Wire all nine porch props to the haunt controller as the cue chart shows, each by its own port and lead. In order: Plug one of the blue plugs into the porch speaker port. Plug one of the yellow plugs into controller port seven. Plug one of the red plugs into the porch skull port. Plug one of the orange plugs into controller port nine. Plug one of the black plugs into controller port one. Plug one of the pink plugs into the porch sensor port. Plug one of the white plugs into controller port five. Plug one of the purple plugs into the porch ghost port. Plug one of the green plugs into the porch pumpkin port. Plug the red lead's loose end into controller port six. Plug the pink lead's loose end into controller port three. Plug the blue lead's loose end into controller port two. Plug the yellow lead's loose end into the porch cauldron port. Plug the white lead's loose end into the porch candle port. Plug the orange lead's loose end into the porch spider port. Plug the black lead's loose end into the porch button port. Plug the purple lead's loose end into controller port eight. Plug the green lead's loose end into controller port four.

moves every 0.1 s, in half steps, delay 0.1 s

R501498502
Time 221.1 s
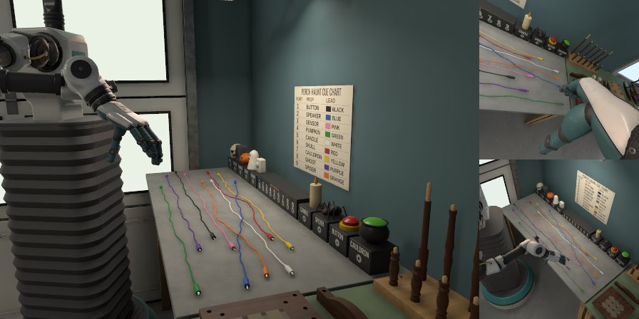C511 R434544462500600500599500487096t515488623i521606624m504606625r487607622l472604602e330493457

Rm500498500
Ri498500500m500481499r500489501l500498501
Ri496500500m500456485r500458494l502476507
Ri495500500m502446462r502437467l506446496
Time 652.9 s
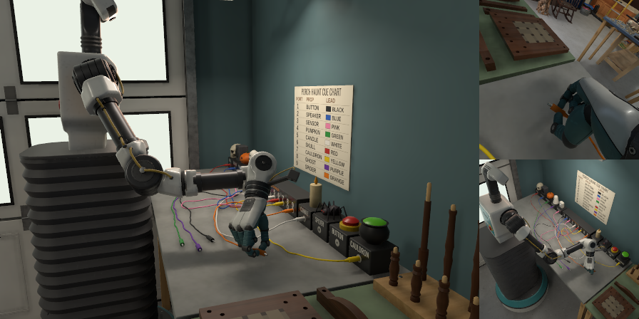C511 R507602450519597485439500421001t518535606i519557607m506545563r490541556l478541551e434560487

R498482501
hold
hold
hold
R508498516502488499500
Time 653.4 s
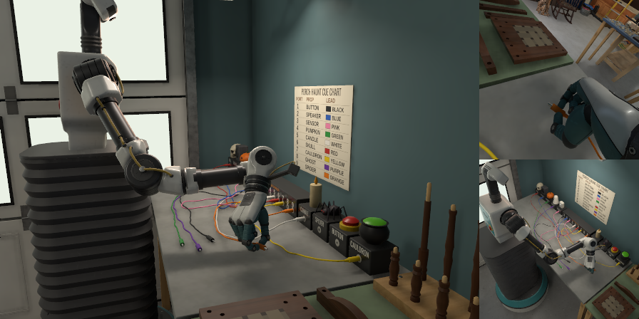C511 R507598450519597485439500421001t518535606i518557607m506545563r490543556l478542550e434559486

R518500534506474499500
R527502549508464498500
R529500553509460499500
R531502556509458499500
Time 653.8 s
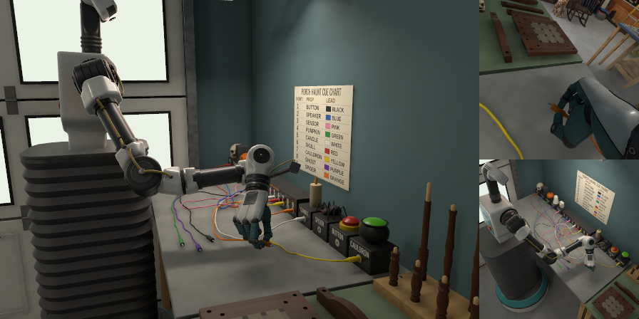C511 R511599456522597492454503411001t518535606i518557607m506545563r490543556l478542550e433561487

R532500553511458498500
R532502553510460497500
R531502551510460497500
R531502551508458498500
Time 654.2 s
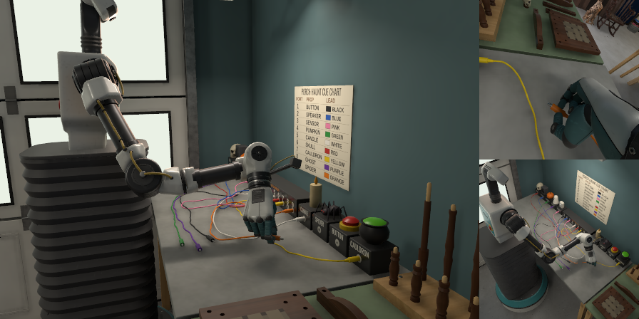C511 R518600467523597505480510403001t518535606i518557607m506545563r490543556l478542550e432563491

R532500553511458498500
R534500552511460498500
R534502552511460498500
R536506553508460498500
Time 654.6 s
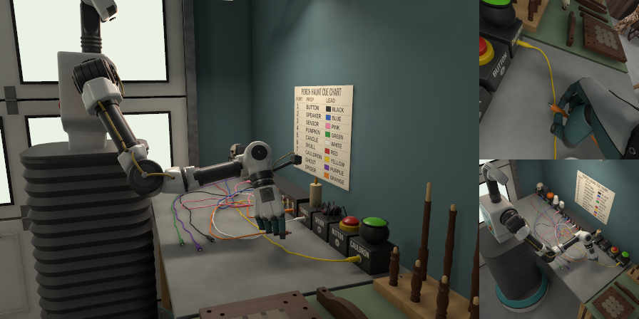C511 R524601478520596517507516402001t518535606i518557607m506545563r490543556l478542550e432564494

R539512549508464498500
R536518537506476499500
R531520524t501504498
R516512511500496500500
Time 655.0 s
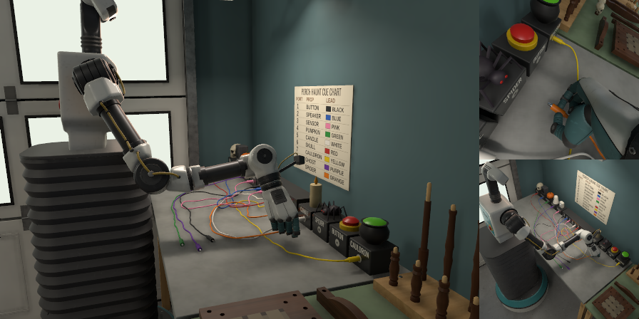C511 R531603486516595525527520406001t518535606i518557607m506545563r490543556l478542550e435564499

R505502504
hold
hold
hold
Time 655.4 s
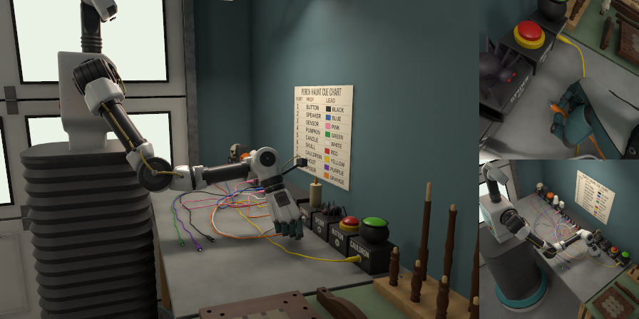C511 R533606487516595526529521406001t518535605i518557607m506545563r490543556l478542550e437563501

R517496506501492497500
R537498511501482497500
R548498513502478496500
R540498513501482497500
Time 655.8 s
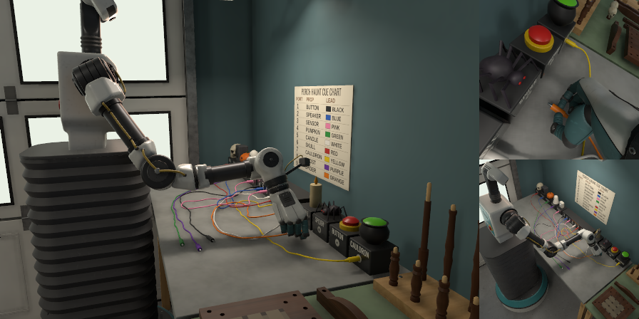C511 R537606488515595527534521408001t518535605i518557607m506545563r490543556l478542550e439562502

R531496509501488497500
R521494508
R512494504
hold
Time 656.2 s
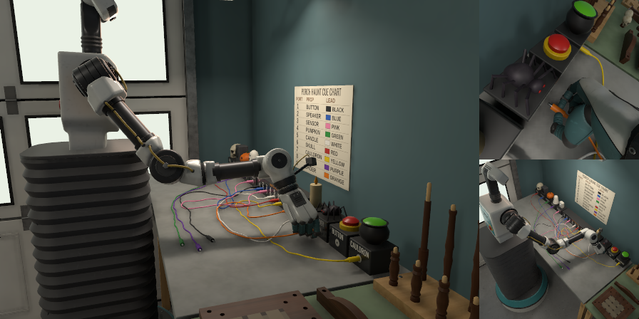C511 R544606490514595529542521412001t518535605i518557607m506545563r490543556l478542550e445558505

hold
hold
R501496502
R505496504500498500500
R508496505
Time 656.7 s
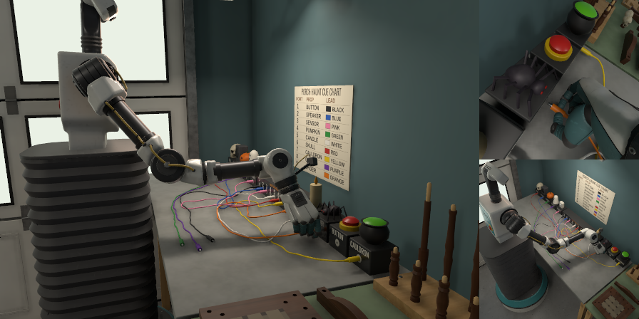C511 R545606490514595529542521412001t518535605i518557607m506545563r490543556l478542550e445558505

R508496505
R508496505
R507496503
hold
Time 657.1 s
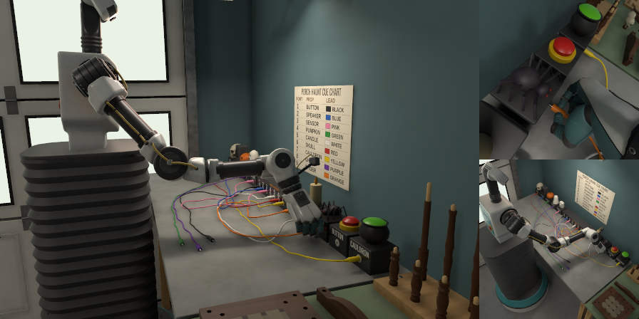C511 R546606491513595529543521412001t518535605i518557607m506545563r490543556l478542550e447556506

R502496503t501505498i501495497
Rt501506498i501494497
Rt502507497i502493496
Rt502508496i502492495
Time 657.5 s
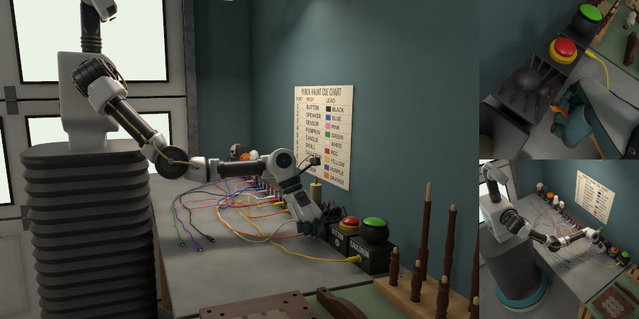C511 R547606491514595529543521412000t518535605i519557607m506545563r490543556l478542550e448556507

Rt503515492i503486491m500500501r500500501l500500501
Rt503522486i504479484
R500494504499504498500
R503492505499510498500t504524485i505478484m500500499r500500499
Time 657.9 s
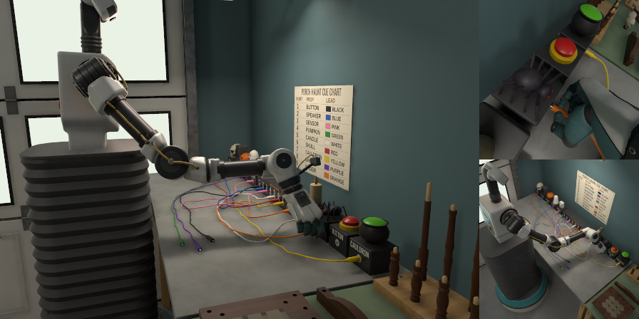C511 R547606491514595529543521412000t518536605i519556607m506545564r490543557l478542551e448556507

R504492507500514500500
R507492508500516500500i505477483
R510492508500516500500
R510492508499516498500
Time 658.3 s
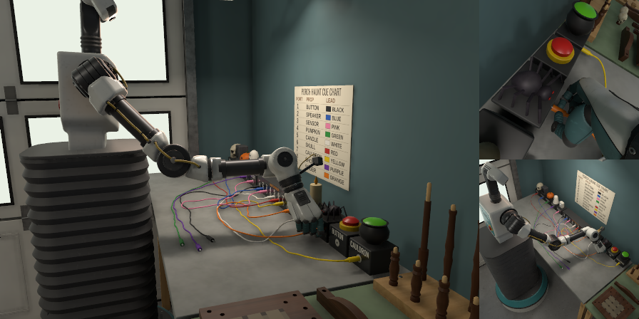C511 R547606492516595528534521408000t517537606i519556608m506545563r490543556l478542551e449555509

R511490507499512498500
R509488507
R508488505502502499500
R507490508
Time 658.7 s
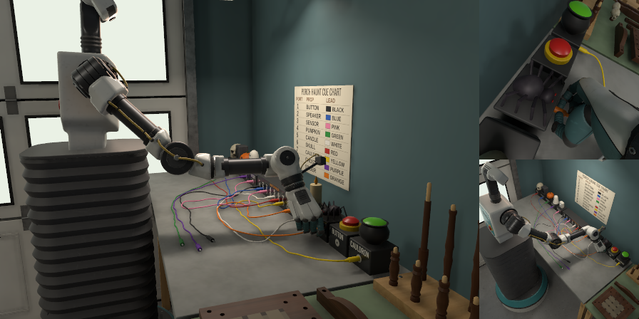C511 R548606492518595526528520406000t517537606i519557608m506545563r490543556l478542551e451553511

R507492508
R509494507499500498500
R509494504
R511492503
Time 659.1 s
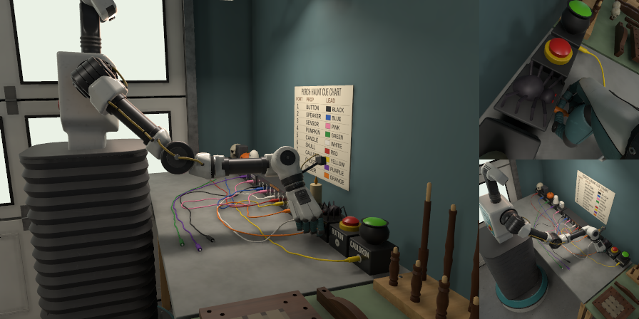C511 R548606492518595526528521406000t517537606i519557608m506545563r490543556l478542551e452553511

hold
R510492505
R511492507
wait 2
R507494503t505518489i504481487
R501494502t502507497i502493497
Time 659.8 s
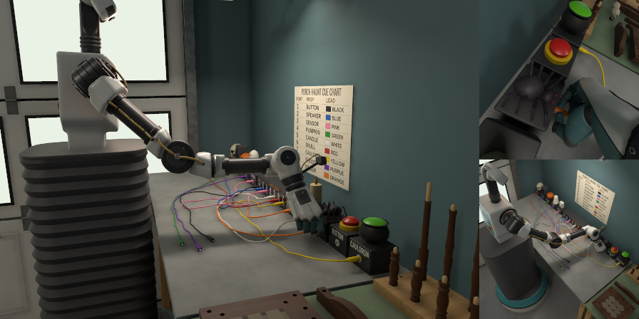C511 R549606492518595526528521406000t516537606i519557608m506545563r490543556l478542551e452553512

R500496500t500499500i500501500
R497498499500500500500t499497500i499503500
R496500500t500495501i499505500
R492498498t501493501i499507499m500499505r500500503l501498502
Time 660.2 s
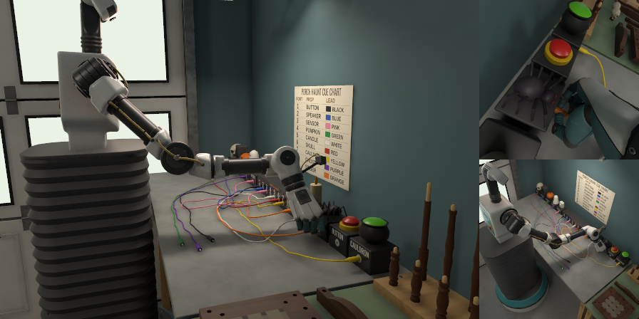C511 R549606492518595526528521406003t516534606i518559608m506545563r490543556l478542551e451553511

R487486498t501494500m500498507r500499504l500499503
R484472496t501498500i499502500m500498507r500498507l501498505
R476466496t501501500m500500506r500499504l500499504
R467468492i500499500m500501504r500501503l500500502
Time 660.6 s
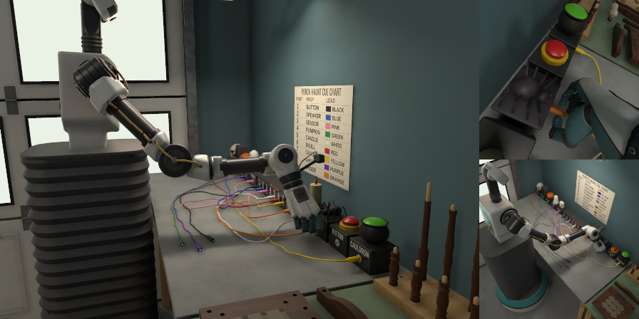C511 R547603492518595526528521406010t517529606i517565608m506542570r490541562l478540556e450555510

R453474488m500501503r500500502l500500502
R444476485
R448480487
R459484490r500499501l501500501
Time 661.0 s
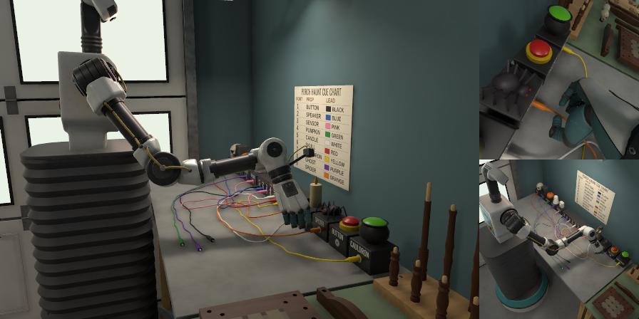C511 R539599489518595526528520406009t517530607i518564608m506543574r490541564l478539558e442560504

R476490496r500499501l501500501
Rr500499501
Rr500500501
hold
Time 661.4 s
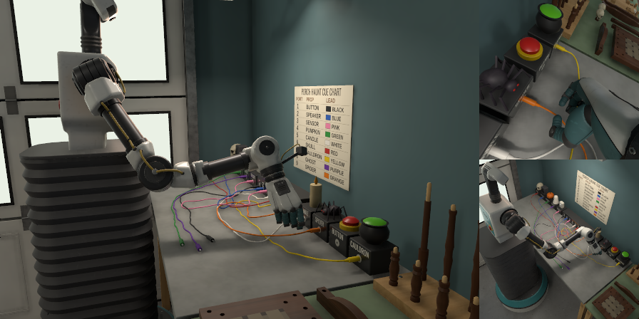C511 R534598488518595526528521406009t517530607i518564608m506543574r490540565l479539559e438562500

hold
R490494492498512501500t500498500i500501500
R483494482495524503500
R477496474493534504500t500499500
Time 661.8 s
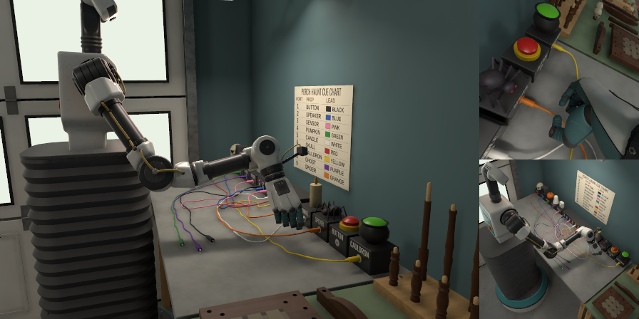C511 R534598487518595526526521406009t517530606i518565608m506543574r490540566l479539559e438562500

R475496473493536504500
R478496476493534504500
R481496481495526503500
R488496488497516502500
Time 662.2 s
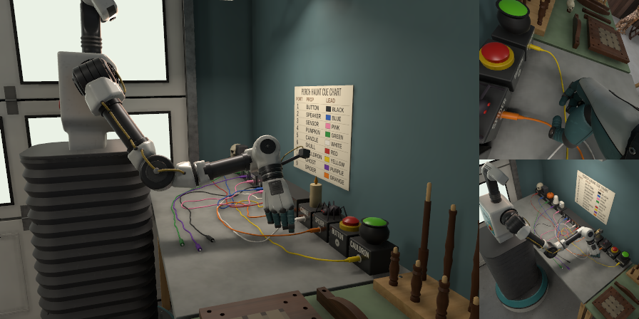C511 R530597481521596516501516401011t517529606i518565608m506543574r490540566l479539559e439562500

hold
hold
hold
hold
B497505498
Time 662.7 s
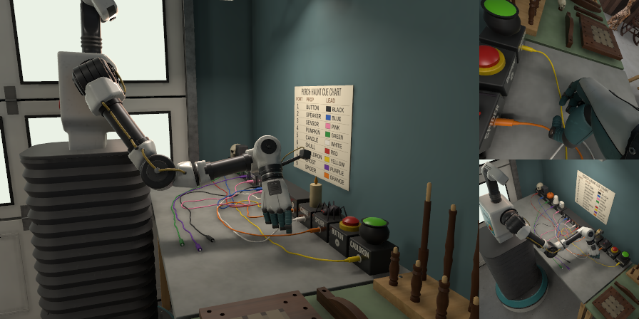C511 R529597480521597514496515401011t517529606i518565608m506543574r490540566l479539559e439561501

B492515494
B487526489
R491490508 B482535485
B478542482
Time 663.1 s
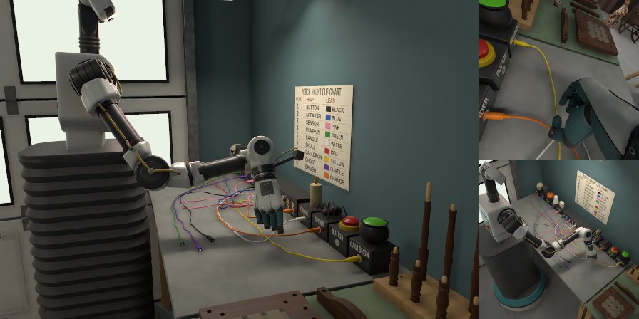C511 R524598481521597514495516401011t517529606i518565608m506543574r490540566l479539559e434562504

B475548480
B475551479
B474552478
B475550479
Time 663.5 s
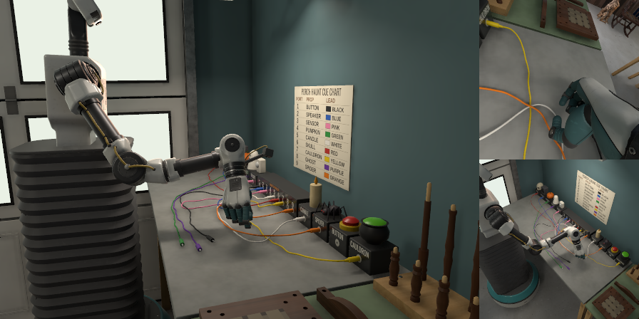C511 R500597491522597513488515402011t517529606i518565608m506543574r490540566l479539559e415562517

B476546481
B479540483
B484531487
B489522490
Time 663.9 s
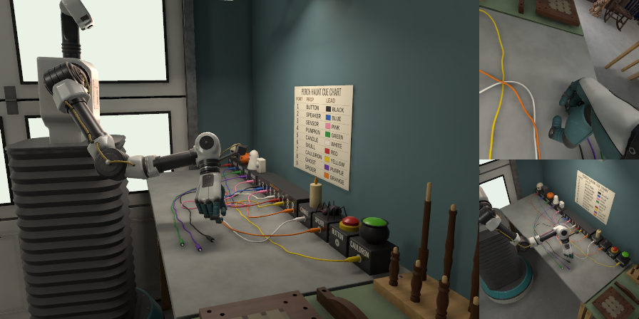C511 R482597499523597511483515403011t517529606i518565608m506543574r490540566l479539559e398561530

B494511495
hold
hold
hold
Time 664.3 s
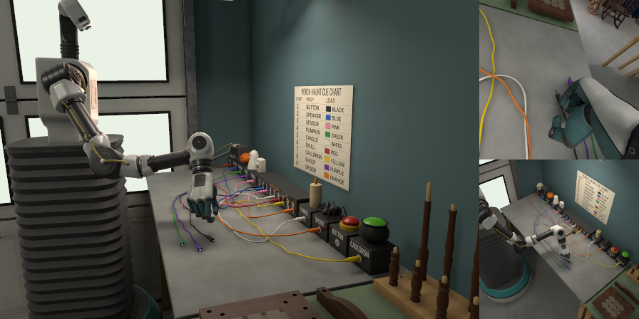C511 R478597501523597511482515403011t517529606i518565608m506543574r490540566l479539559e393561534

hold
hold
hold
hold
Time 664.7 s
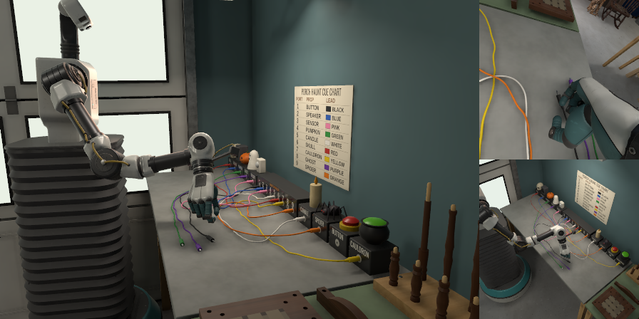C511 R478597501523597511482515403011t517529606i518565608m506543574r490540566l479539559e393561534

hold
hold
hold
R497496502500502500500
R495500499496510500500
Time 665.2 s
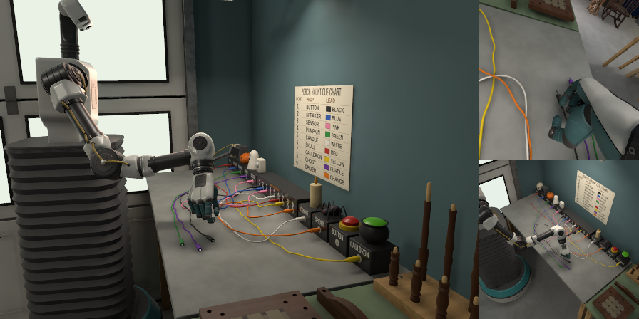C511 R478598501523597511482515403011t517529606i518565608m506543574r490540566l479539559e393561534

R491504493491522501500
R490508492488530503500
R489508490487536501500
R488508488485538502500
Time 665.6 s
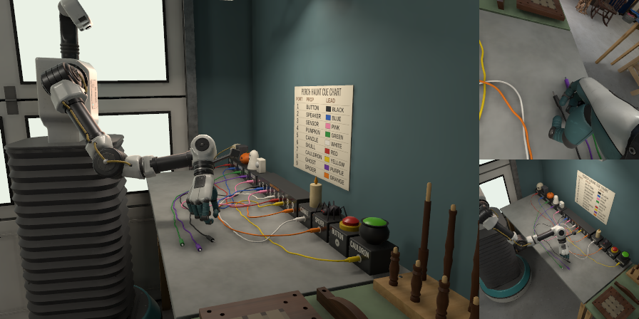C511 R477599499523597504470511405011t517529606i518565608m506543574r490540566l479539559e394561537

R488508488487536501500
R490508492489530502500
R491506493491524501500
R493500497494514501500
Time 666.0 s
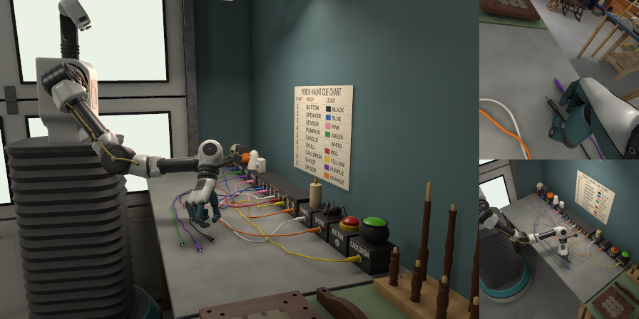C511 R475601496521597490449502414011t517529606i518565608m506543574r490540566l479539559e399559541

hold
R498496501
hold
hold
R497506488t500499500i500501500
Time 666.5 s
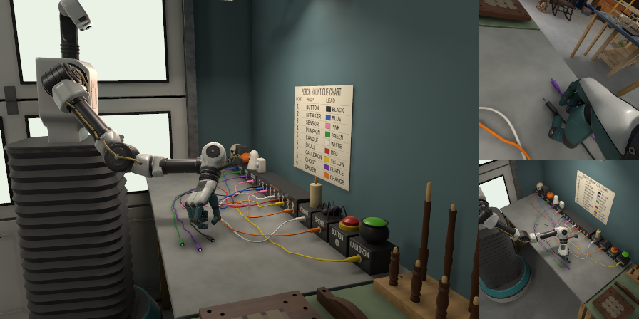C511 R475602495520597486443500418011t517529606i518565608m506543574r490540566l479539559e401558542

R496516477
R497524476
R498524485
R499522494
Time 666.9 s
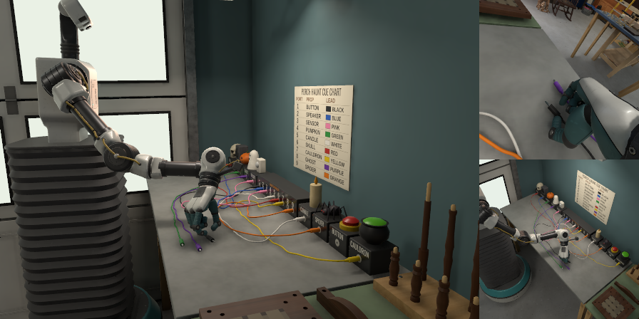C511 R475606492520597486443500418012t517528606i518566608m506543574r490540566l479539559e401557540

R497520499
R497518502
R498512501
R498506501
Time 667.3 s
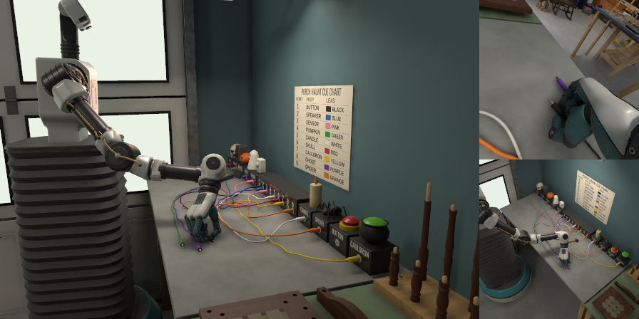C511 R475610491520597486443500418012t517528606i518566608m506543574r490540566l479539559e402557541

hold
hold
Rt500505500i500495500
hold
Ri500495500
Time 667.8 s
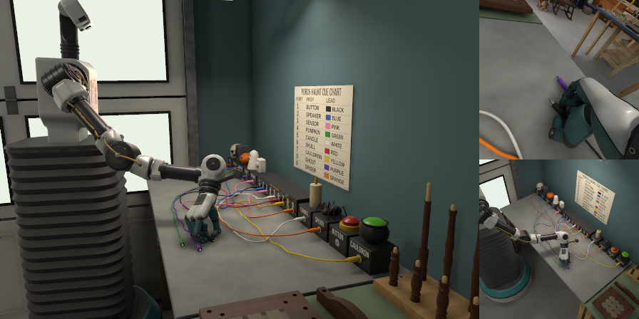C511 R475610491520597486443500418011t517529606i518565608m506543574r490540566l479539559e402557541

Ri500495500
hold
Rt500502501i500495501
Rt500500499i500498499
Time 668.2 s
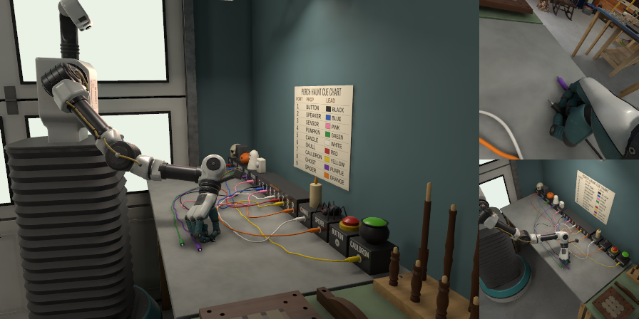C511 R475611491520597486443500418004t517532606i518559608m506543574r490540566l479539559e402557541

Rt501505498i501495497m500500497r500500498l500500498
Rt501509495i502492494r500500497
Rt501510496m500500497r500500497l501500497
Rt501510496i502491496m500500497r500500497
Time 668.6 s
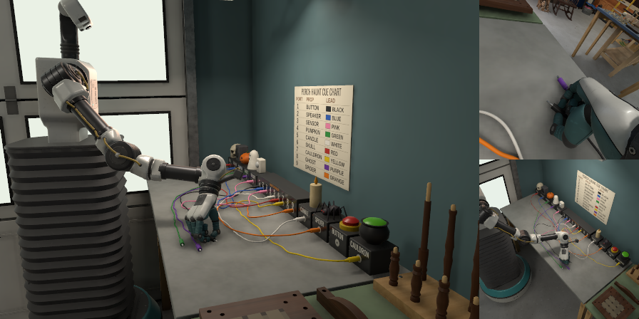C511 R475611491520597486443500418002t518533605i519557607m507543572r490540565l479539558e402557541

Rm500500497r500500497l501500498
Ri501490496m500500497r500500497l500500498
Rm500500497r500500497l500500498
Rt502509496m500500497l500500498
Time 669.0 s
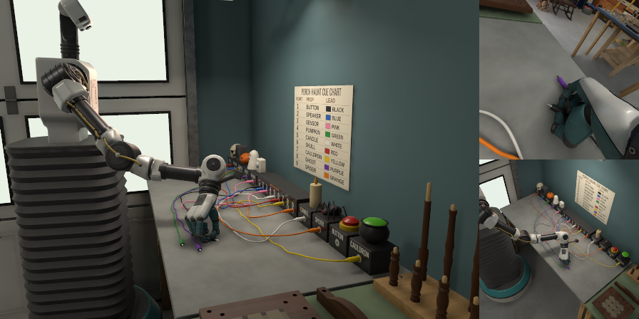C511 R475611491520597486443500418000t517535605i520556607m507544568r491540561l479539555e402557541

Rm500500497r500501498l500501498
R495496503
R495486503t502510496m500501498r499501498l500501499
R497476502
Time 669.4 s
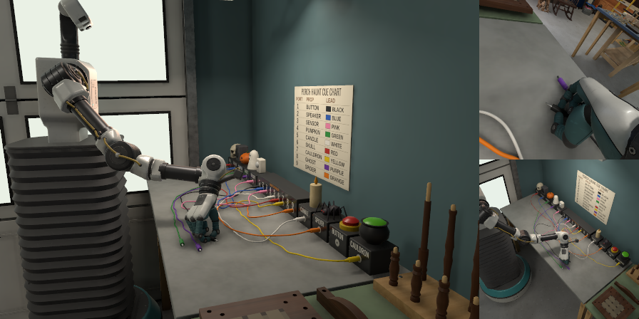C511 R475611491520597486443500418000t517535605i519556607m507544564r491541558l479540552e402557541

R498468501t501506497i501494497m500501499r499501499l500501499
R498462501t501503498i500497498m500501499l500501499
R498454501r500502499
R498452501i501496498
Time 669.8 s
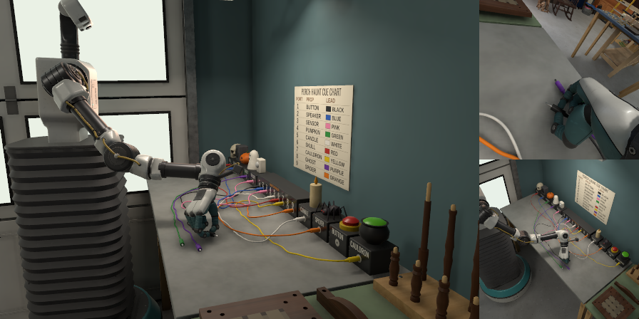C511 R474606491520597486443500418001t517535605i518557608m507545563r490542557l478542551e401557540

R498458501t501503499
R497470502
R498482501500502500500
Rt501505498i501494498
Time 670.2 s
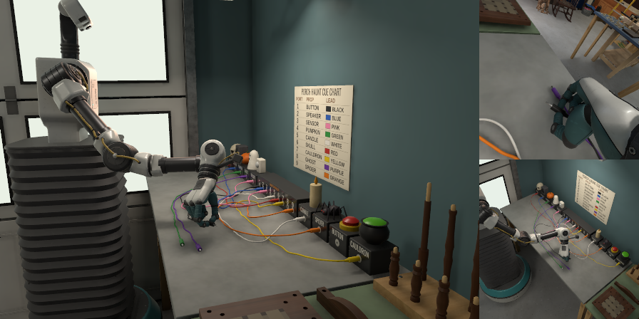C511 R474599491520597486443500418002t517535606i519557608m507545562r490543556l478542551e401557539

R498496501
hold
R497496502500498500500
R494494506503494498500
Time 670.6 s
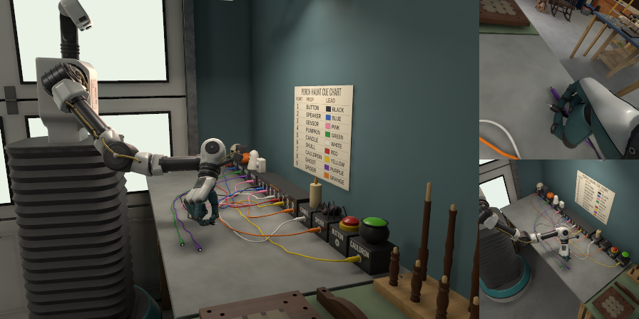C511 R474598491520597486443500418002t517535606i519557608m507545562r490543556l478542551e401556539

R491492508506490499500
R488492507506488499500
R488492507504490500500
R491494505503494498500
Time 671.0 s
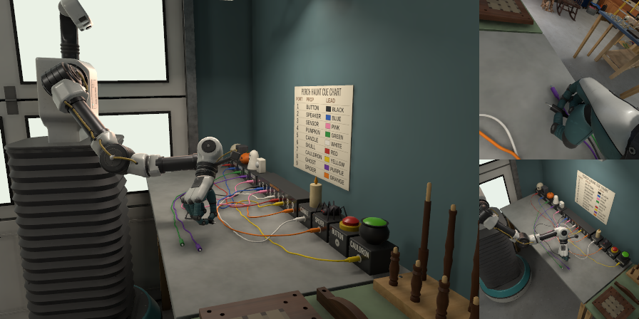C511 R473598492521597490447503415002t517535606i519557608m507545562r490543556l478542551e398558537

hold
hold
hold
B501498501
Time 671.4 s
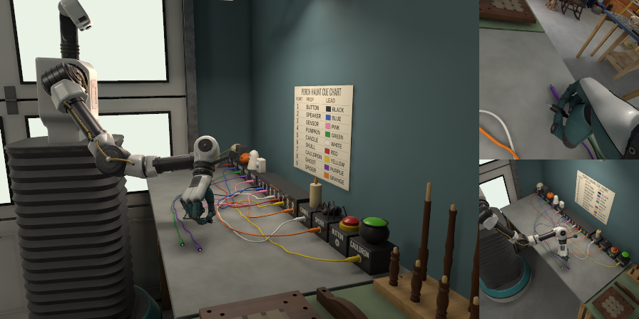C511 R473597493522597492450505414002t517535606i519557608m507545562r490543556l478542551e396559536

B503491502
B507481504
B511470507
B514460510
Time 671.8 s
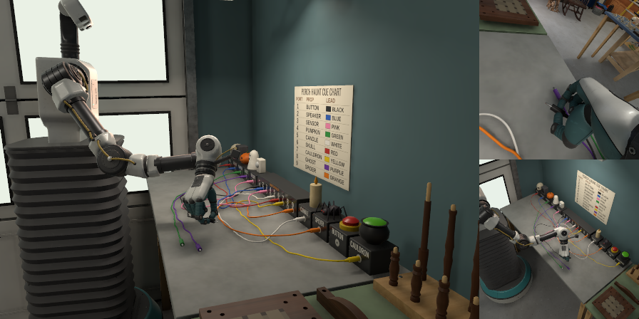C511 R476597490522597492450504413002t517535606i519557608m507545562r490543556l478542551e399559533

B517451512
B519446513
B521441514
B523438515
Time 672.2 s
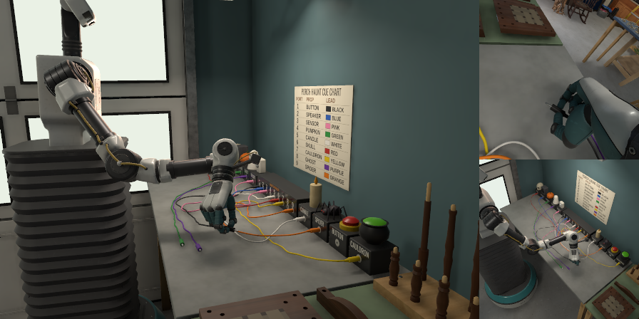C511 R491598474522597493453505412002t517535606i519557608m507545562r490543556l478542551e411559517

B524435516
B523435516
B522437516
B522440515
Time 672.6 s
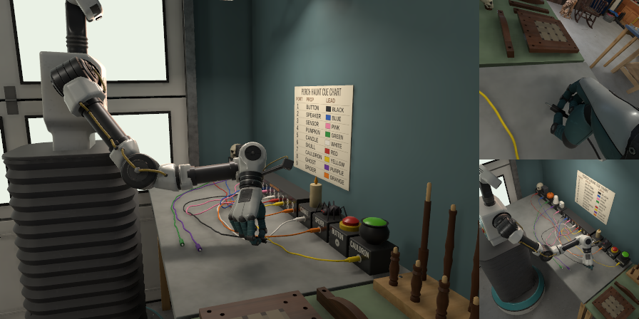C511 R508598459522597494457505410002t517535606i519557608m507545562r490543556l478542551e428559496

B520445513
B517452512
B515459510
B511468508
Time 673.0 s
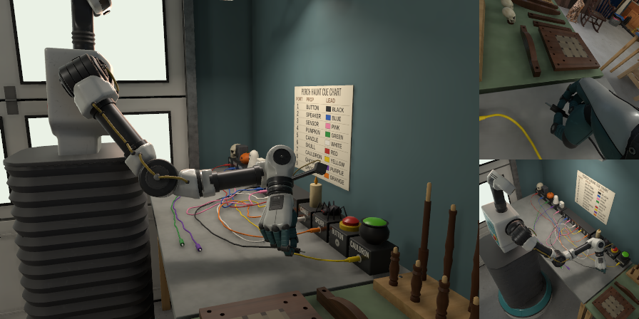C511 R528598443523597495461505408002t517535606i519557608m507545562r490543556l478542551e445560478

B508478505
B504489503
hold
hold
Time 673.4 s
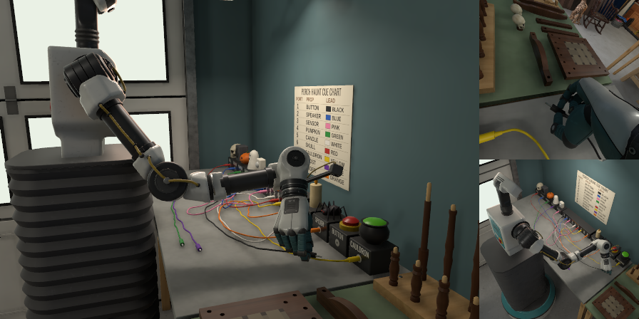C511 R534598437523597496462505408002t517535606i519557608m507545562r490543556l478542551e452560470

Rt502505499
hold
hold
hold
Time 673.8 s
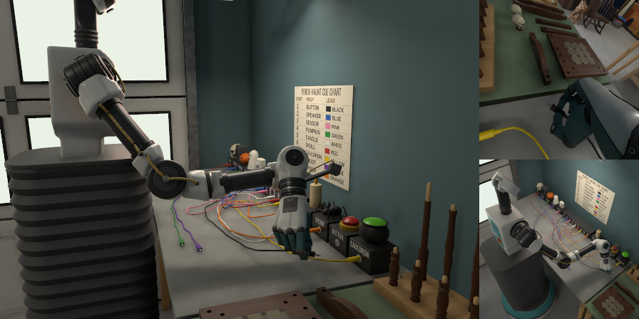C511 R533597438523597495462504407002t518534607i519556608m507545562r490543556l478542551e452559470

hold
hold
hold
hold
